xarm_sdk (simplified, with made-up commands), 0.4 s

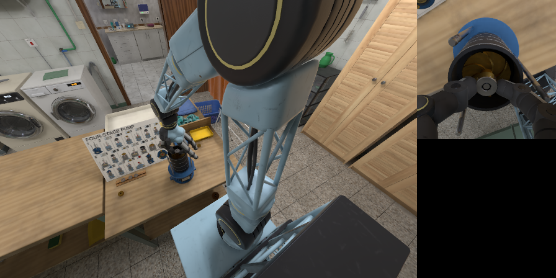R 485 72 1048, -1 0 -100, -57 -82 1, 19, tips 0 -23 175, 30 95 176, 0 20 177, -30 105 172. Base. Camera 8 163 1632, 58 -35 -73, -51 -86 0
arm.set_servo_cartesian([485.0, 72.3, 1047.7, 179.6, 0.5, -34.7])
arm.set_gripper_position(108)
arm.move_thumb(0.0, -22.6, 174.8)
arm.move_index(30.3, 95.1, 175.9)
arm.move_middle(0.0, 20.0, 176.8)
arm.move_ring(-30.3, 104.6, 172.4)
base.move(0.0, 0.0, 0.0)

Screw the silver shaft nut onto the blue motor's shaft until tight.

arm.set_servo_cartesian([487.1, 71.9, 1048.6, 179.7, -0.1, -58.8])
arm.set_gripper_position(22)
arm.move_thumb(0.0, -14.4, 171.8)
arm.move_index(30.3, 94.8, 176.0)
arm.move_middle(0.0, 6.0, 171.7)
arm.move_ring(-30.3, 105.6, 171.4)
base.move(-0.1, 0.0, 0.0)
